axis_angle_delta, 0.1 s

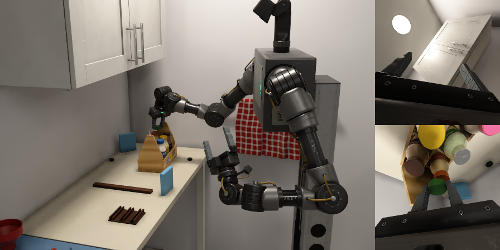R 606 -546 189, 20 -28 -94, 81 59 0, 39. L 302 239 378, 26 -59 77, 56 -55 -62, 110. Base. Camera 333 1623 824, 5 -96 -28, -100 -5 -1

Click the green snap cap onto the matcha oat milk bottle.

right position: 0.1 0.0 -0.1; rotation: 0.06 1.00 0.03 0.1; gripper: 0.0
left position: 0.1 0.0 0.0; rotation: 0.06 1.00 0.04 0.1
base: 0.0 0.0 0.0
